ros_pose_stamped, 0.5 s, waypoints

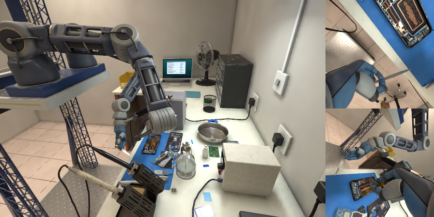R 631 -105 102, -10 18 -98, -49 85 21, 0, tips 20 36 102, 20 49 106, 4 40 103, -9 32 50. L 468 -118 23, 15 -94 -32, 11 -30 95, 0, tips 14 -31 90, 16 -42 92, 5 -37 57, -8 -35 51. Camera 813 -630 516, -21 87 -45, 98 20 -6
right_pose: {position: {x: 0.6310, y: -0.1048, z: 0.1020}, orientation: {x: 0.256, y: -0.961, z: -0.102, w: 0.023}}
right_gripper: {position: 0.0000}
right_thumb: {thumb_x: 0.0197, thumb_y: 0.0362, thumb_z: 0.1017}
right_index: {index_x: 0.0202, index_y: 0.0487, index_z: 0.1058}
right_middle: {middle_x: 0.0043, middle_y: 0.0404, middle_z: 0.1029}
right_ring: {ring_x: -0.0085, ring_y: 0.0321, ring_z: 0.0496}
left_pose: {position: {x: 0.4679, y: -0.1177, z: 0.0234}, orientation: {x: 0.807, y: 0.086, z: 0.029, w: 0.584}}
left_gripper: {position: 0.0000}
left_thumb: {thumb_x: 0.0143, thumb_y: -0.0312, thumb_z: 0.0899}
left_index: {index_x: 0.0160, index_y: -0.0424, index_z: 0.0916}
left_middle: {middle_x: 0.0055, middle_y: -0.0365, middle_z: 0.0570}
left_ring: {ring_x: -0.0084, ring_y: -0.0350, ring_z: 0.0508}

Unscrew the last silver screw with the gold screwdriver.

right_pose: {position: {x: 0.6335, y: -0.1016, z: 0.0975}, orientation: {x: 0.596, y: -0.796, z: -0.084, w: 0.060}}
right_thumb: {thumb_x: 0.0155, thumb_y: 0.0406, thumb_z: 0.1001}
right_index: {index_x: 0.0185, index_y: 0.0412, index_z: 0.1031}
right_middle: {middle_x: 0.0045, middle_y: 0.0408, middle_z: 0.1031}
right_ring: {ring_x: -0.0085, ring_y: 0.0320, ring_z: 0.0496}
left_pose: {position: {x: 0.4679, y: -0.1177, z: 0.0237}, orientation: {x: 0.806, y: 0.086, z: 0.029, w: 0.584}}
left_thumb: {thumb_x: 0.0144, thumb_y: -0.0342, thumb_z: 0.0884}
left_index: {index_x: 0.0169, index_y: -0.0392, index_z: 0.0896}
left_middle: {middle_x: 0.0055, middle_y: -0.0366, middle_z: 0.0573}
left_ring: {ring_x: -0.0084, ring_y: -0.0350, ring_z: 0.0503}
